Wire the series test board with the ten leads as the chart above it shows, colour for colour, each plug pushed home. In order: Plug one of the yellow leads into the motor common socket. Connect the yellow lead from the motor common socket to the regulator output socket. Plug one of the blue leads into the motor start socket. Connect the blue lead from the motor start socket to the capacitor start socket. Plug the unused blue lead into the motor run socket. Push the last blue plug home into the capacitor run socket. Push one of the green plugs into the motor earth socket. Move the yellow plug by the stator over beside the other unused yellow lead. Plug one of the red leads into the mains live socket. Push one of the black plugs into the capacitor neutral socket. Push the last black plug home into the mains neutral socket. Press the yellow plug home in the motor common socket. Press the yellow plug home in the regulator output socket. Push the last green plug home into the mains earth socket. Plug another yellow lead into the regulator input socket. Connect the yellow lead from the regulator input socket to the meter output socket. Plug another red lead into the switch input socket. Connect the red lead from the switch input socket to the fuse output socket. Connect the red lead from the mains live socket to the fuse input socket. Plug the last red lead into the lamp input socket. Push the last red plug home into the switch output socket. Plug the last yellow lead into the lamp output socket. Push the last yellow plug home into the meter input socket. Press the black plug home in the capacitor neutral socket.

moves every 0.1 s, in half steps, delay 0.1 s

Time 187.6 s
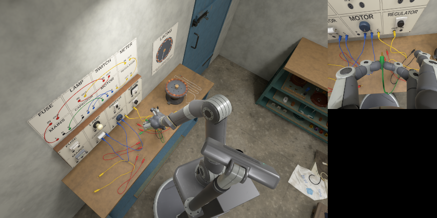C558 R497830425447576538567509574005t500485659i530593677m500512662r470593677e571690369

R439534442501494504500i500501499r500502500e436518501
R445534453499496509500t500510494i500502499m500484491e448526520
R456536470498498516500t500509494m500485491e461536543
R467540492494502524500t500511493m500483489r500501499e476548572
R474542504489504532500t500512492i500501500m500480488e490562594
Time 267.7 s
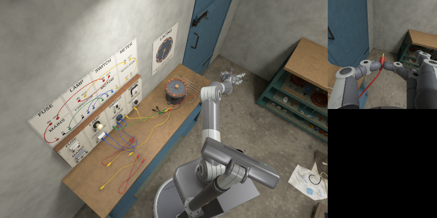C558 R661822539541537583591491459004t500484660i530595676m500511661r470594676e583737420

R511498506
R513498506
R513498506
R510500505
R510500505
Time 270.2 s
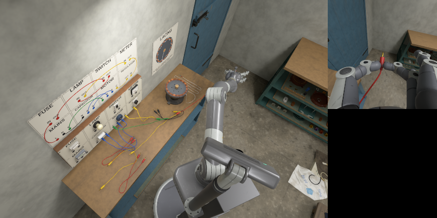C558 R669821544541537583591491459005t500484660i530594677m500512661r470594677e592740421

R500498500
R503494501
R505490502502500499500
R509482507504500499500
R514476509506500498500
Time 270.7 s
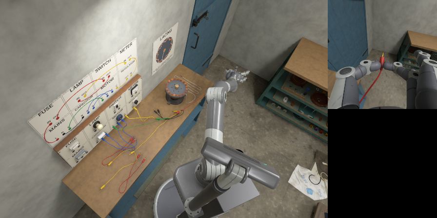C558 R670820544541536584591491459005t500484660i530594677m500512661r470594677e592739421

R516472509507500497500
R516468509507500497500e501504502
R513464510507500495500
R508464510507498495500
R498458501509498496500
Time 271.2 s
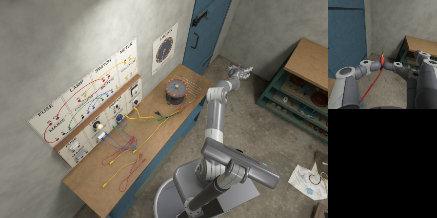C558 R673811547542530586591491459005t500484660i530594677m500512661r470594677e593739421

R488450492512496497500
R471444486512494497500
R462440480512494497500t500511493i500501500m500486491r500501499
R460438479514494497500t500512492m500483490e470458478
R460436479513494495500t500514491m500481488e472460477
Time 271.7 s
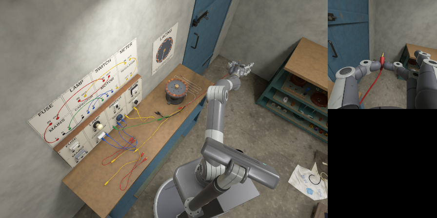C558 R667796544538519590592493462005t500484660i530595677m500512661r470594677e590730416

R460438481512494497500t500515490m500479486e478458472
R460438479512494497500t500517489m500477484e482460471
R459438477514492497500t500518488m500474482e484460470
R456440476514492497500e486460469
R451444474512490497500e490458463
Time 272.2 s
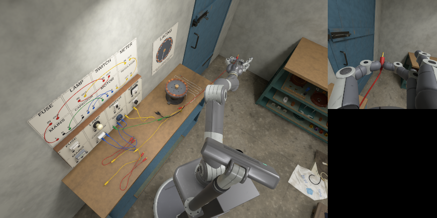C558 R656778538533507594594494467004t500484660i530595677m500512661r470594676e584719408

R447446469511486500500t500518487e495456459
R444446466511484500500e496454457
R440450463509484501500e500456455
R438452462510482503500e503458452
R438450462510482503500e503460452
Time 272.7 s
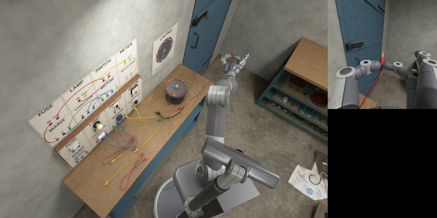C558 R640763528521497598598497479004t500484660i530595677m500512661r470594676e582706397

R439450464511482500500
R439452464511482500500
R439454464509482501500
R439454464509482501500
R439460464509482501500
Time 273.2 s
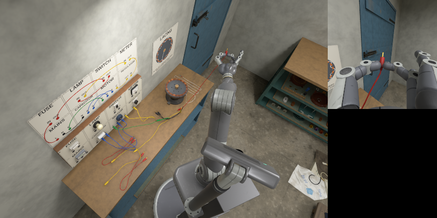C558 R623749518505488599600499495004t500484660i530595677m500512661r470594676e583696383

R439466466509482501500
R440472468509484501500
R438474468507484502500
R438474468507484502500
R438474468509484501500
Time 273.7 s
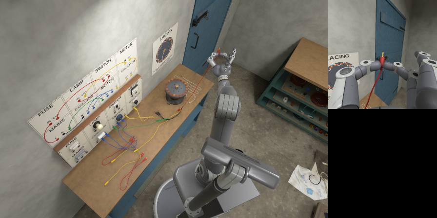C558 R606741508491481598600501510004t500484660i530595677m500512661r470594676e584690372

R438476468509484501500e494490472
R441474470507484502500
R438474468507484502500
R443474469509486501500
R444478473507486502500t500515489i500499500m500479486r500499501
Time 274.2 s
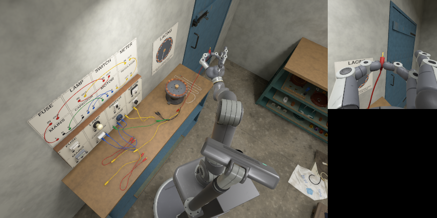C558 R589733499477474594597501524004t500484660i530595677m500512661r470594676e584687363

R449480475507488502500
R464484480504490500500t500512492i500498500m500483490r500498501
R479488489t500510494m500487493
R491496495502496499500
R497500499i500501500m500487492r500501500
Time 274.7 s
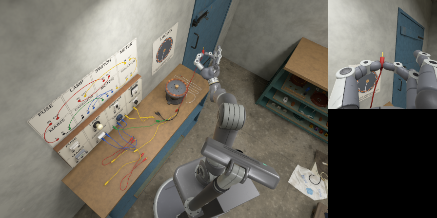C558 R578729493470470590595500532004t500484660i530592677m500512662r470593677e584685357

hold
Ri500501500
hold
hold
hold
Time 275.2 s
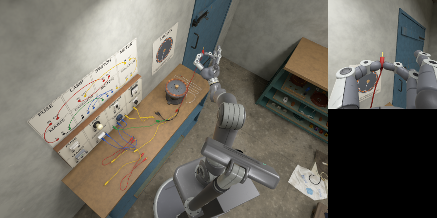C558 R578729493469469590595500532004t500484660i530594677m500512662r470594677e584685358

hold
hold
hold
R497494499
R495486498
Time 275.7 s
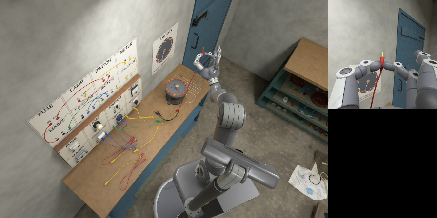C558 R578729493469469590595500532004t500484660i530594677m500512662r470594677e584685358

R491474495
R489466494501500502500
R486458492
R484454493
R486452492502500499500
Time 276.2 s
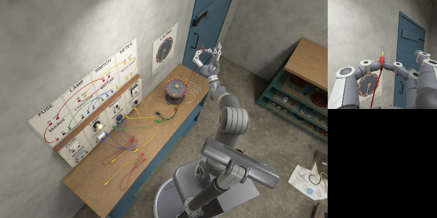C558 R575720492469469590595500532004t500484660i530594677m500512662r470594677e586684352

R486452492
R484454493
R486452492501500502500t500510493i500501500m500485491r500501499
R488452492503500501500t500512492m500483489
R486454492t500514491m500481487
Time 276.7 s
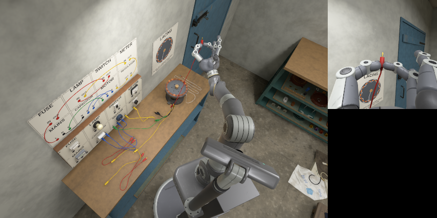C558 R571707490470467589595500532005t500484659i530595677m500512662r470594677e588682342

R486458492t500515490m500478485
R487462494501500502500t500516489m500476483
R491472495t500518488m500474481
R495484498
R499492498502500499500
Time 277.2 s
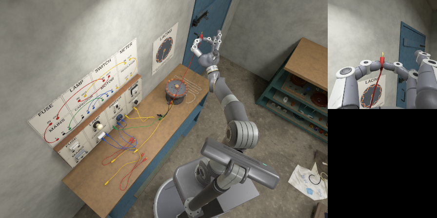C558 R568697488470466589595501532004t500484660i530595677m500512661r470595676e590682336

R500496500
hold
hold
hold
hold
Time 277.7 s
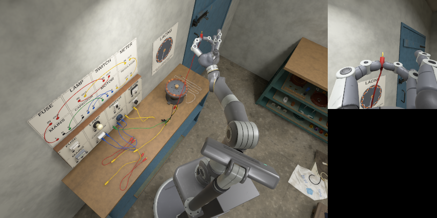C558 R568696488470466589595500532004t500484660i530595677m500512661r470595676e591682335

hold
hold
hold
hold
hold
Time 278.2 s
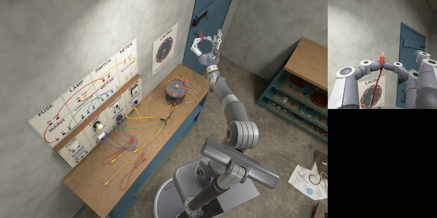C558 R568696488470466589595500532004t500484660i530595677m500512661r470595676e590682335

hold
hold
hold
hold
hold
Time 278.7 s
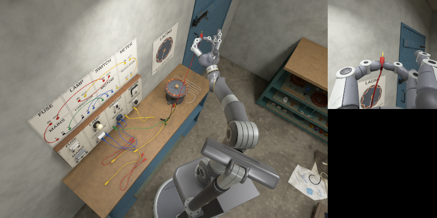C558 R568696488470466589595500532004t500484660i530595677m500512661r470595676e590682335

hold
hold
hold
hold
hold
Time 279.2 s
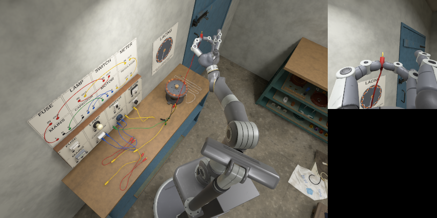C558 R568696488470466589595500532004t500484660i530595677m500512661r470595676e590682335

hold
hold
hold
hold
hold
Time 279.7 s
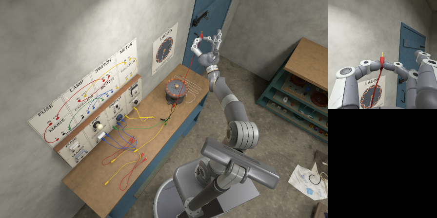C558 R568696488470466589595500532004t500484660i530595677m500512661r470595676e590682335

hold
R503508501
R507520502498502501500
R513536506
R516548509499502498500
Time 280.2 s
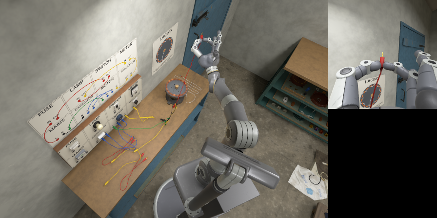C558 R569700488470466589595501532004t500484660i530595677m500512661r470595676e590682336

R520558512499504498500
R521564511498504501500
R521564509498502501500t500516489m500476483r500499500
R521564509497502499500t500513492i500498500m500480487r500497501
R519562510497504499500t500510494i500497501m500486491r500496502
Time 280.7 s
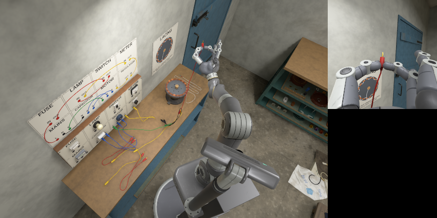C558 R575716491473468591596500529004t500484660i530595677m500512661r470594676e587683346

R514556508t500509494r500499501
R506548500i500500499r500501500
R502542495i500501499
R494532490498502501500
R485526484
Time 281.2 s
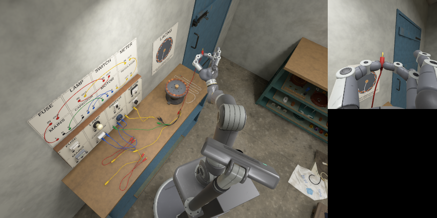C558 R577730491474469592596500527004t500484660i530593677m500512662r470593677e584685356

R480520478
R477518475
R475514475499502498500
R475514473
R475514473498500501500
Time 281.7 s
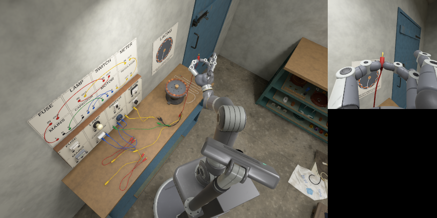C558 R571736485475470592597500526004t500484660i530593676m500512662r470593677e584684354

R475514473498500501500
R476514473497502499500
R476514473
R475514473
R475514475500502500500
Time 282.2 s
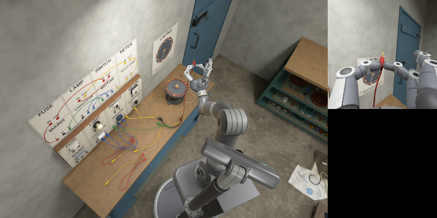C558 R565740477476472593597500525005t500484660i530593676m500512662r470593677e584683350

R478516476498502501500
R480520478497502499500
R485524484497502499500
R489530489497502499500
R491530493497504499500
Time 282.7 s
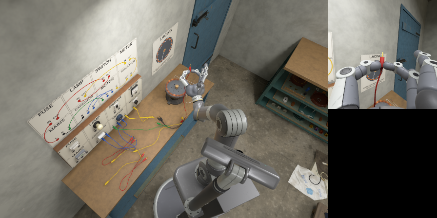C558 R559746471478474594597500523005t500484660i530593676m500512662r470593677e583683349

R493526494496504500500
R496518495
R499512496
hold
R500502500
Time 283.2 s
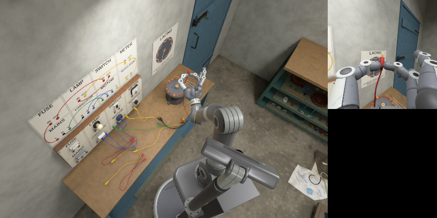C558 R558751470480476595598500521005t500484660i530593676m500512662r470593677e581684352

hold
hold
hold
hold
hold
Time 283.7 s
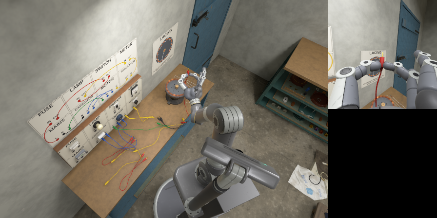C558 R558751470480476595598500521005t500484660i530593676m500512662r470593677e580684353

hold
hold
hold
hold
hold
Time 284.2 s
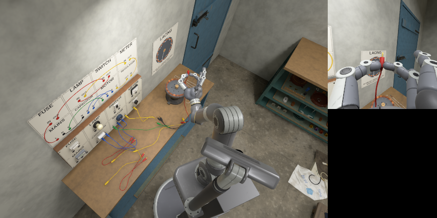C558 R558751470480476595598500521005t500484660i530593676m500512662r470593677e580684353

hold
hold
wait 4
R503500501500496500500
R508500503500490500500
R515498505497482499500
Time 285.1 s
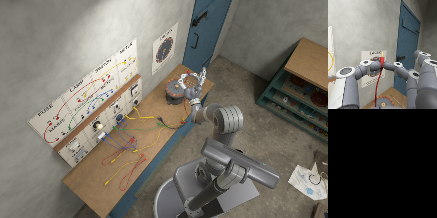C558 R558751470479476595598500522005t500484660i530593676m500512662r470593677e581684353

R522498506497474499500
R527500504497470499500t500510494i500501500m500484489r500502499
R529504504495468498500t500511493m500482488
R530506501495472498500t500513492i500501500m500480486
R534506493497476497500t500515491m500478484
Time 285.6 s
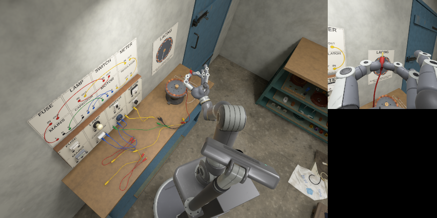C558 R564751471457479588590500544005t500484660i530594676m500512661r470594676e585685356

R535508486497478497500t500514491i500499500m500478485r500499500e507506523
R537510484495480498500i500499500m500478484
R535512484495482498500t500516489m500476482
R537512485497484497500t500518488i500501500m500473480r500501500
R533516485497484497500t500516489m500475482
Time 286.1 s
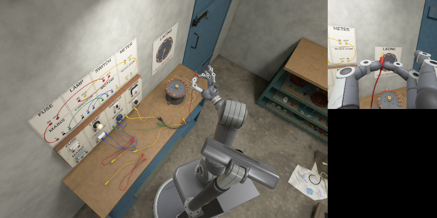C558 R573754468439483578579500561004t500484660i530594676m500512661r470593676e588686362

R525522488497486497500t500517489
R517530493497490497500t500514491i500498501m500479485r500498501
R509536496497494497500t500510494i500496502m500484490r500496502
R504540499497496497500t500509494i500498501m500486491r500498501
R500544500497496497500
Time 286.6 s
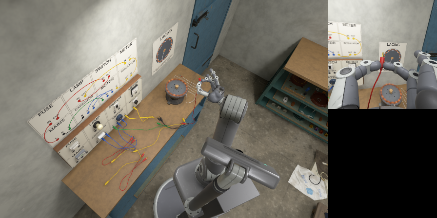C558 R579761465431488571572500570004t500484660i530593677m500512661r470593677e591690371

R498546501496496495500i500502499r500501499
R501546502496498495500
R500544500497498497500
R500544500497496497500e501524540
R501546502496496495500
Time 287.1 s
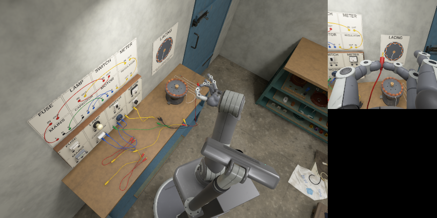C558 R579774465428493569569500572004t500484660i530594677m500512661r470593677e592695381

R501546502496496495500r500501500
R500546500497498497500
R500544500497498497500
R500542500496498495500
R500536500497498497500
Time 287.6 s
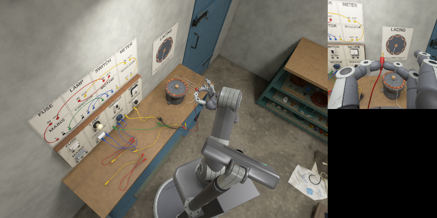C558 R579787465426497567567500574004t500484660i530594677m500512661r470594677e593702391

R500526500497498499500e498518522
R500516500
R498508501499500498500
hold
hold
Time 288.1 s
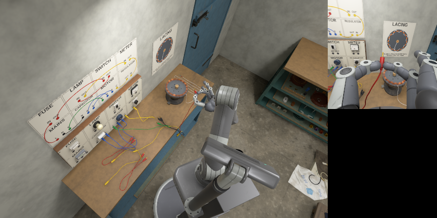C558 R579794465425500566566500575004t500484660i530594677m500512661r470594677e593706396

hold
hold
R499500498
hold
hold
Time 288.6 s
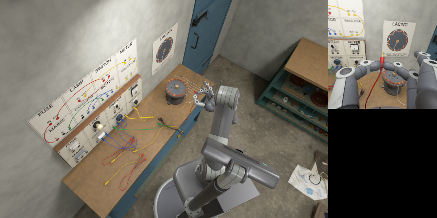C558 R579794465425500566566500575004t500484660i530594677m500512661r470594677e593705396

hold
hold
hold
hold
hold
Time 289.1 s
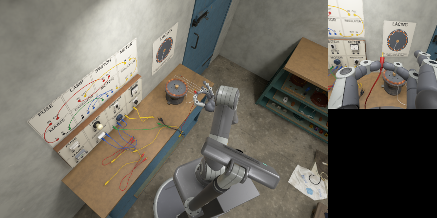C558 R579794465425500566566500575004t500484660i530594677m500512661r470594677e593705396

hold
hold
hold
hold
hold
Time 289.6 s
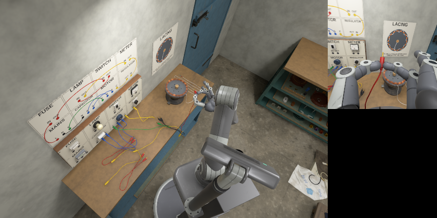C558 R579794465425500566566500575004t500484660i530594677m500512661r470594677e593705396

hold
hold
hold
hold
hold
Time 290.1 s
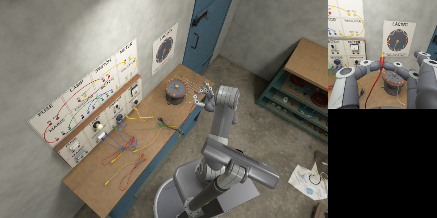C558 R579794465425500566566500575004t500484660i530594677m500512661r470594677e593705396

hold
hold
hold
hold
hold
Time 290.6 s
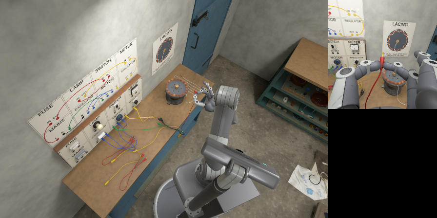C558 R579794465425500566566500575004t500484660i530594677m500512661r470594677e593705396

hold
hold
R498500494502496499500
R491500488503492497500
R483500479505488496500
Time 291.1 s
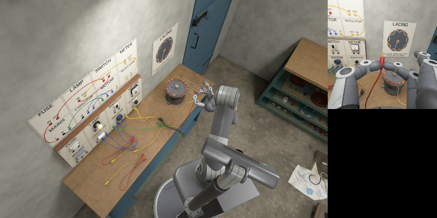C558 R579794464424500565565500576004t500484660i530594677m500512661r470594677e593706396

R476498466509482494500
R471498460510478492500
R469500459510474492500t500510494m500485491r500501500
R466500457510474492500t500512493m500483489e486502503
R466500457512474491500t500510494m500485491r500499500
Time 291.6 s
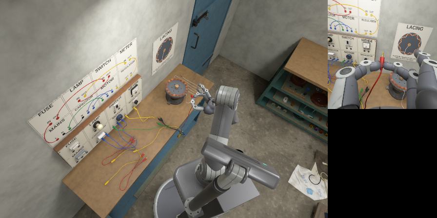C558 R572793455414500551551490586004t500484660i530594677m500512661r470594677e593705396

R466498457512474491500t500512493m500483489r500499500
R466494457510476492500t500511493r500499500
R467492459510478494500t500510494i500499500m500486491
R465490460511478496500
R465488460509478496500i500501500e477492490
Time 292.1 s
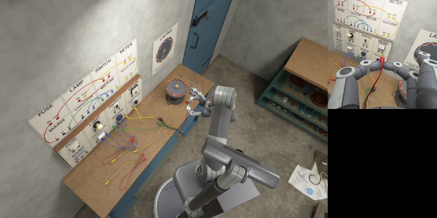C558 R562793442405503531529477593004t500484660i530594677m500512661r470593677e588704394

R465486460509478496500r500501500
R462486459511478496500
R462488459511478496500
R463488461511478496500
R464486463509480496500
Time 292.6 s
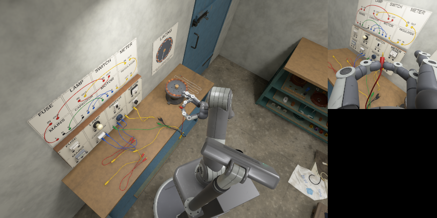C558 R552789430401505511509467594004t500484660i530595677m500512661r470595677e582701390

R466488464510480498500e474490484
R472488466510482498500
R478492476506488498500
R489496487504492499500
R495498493
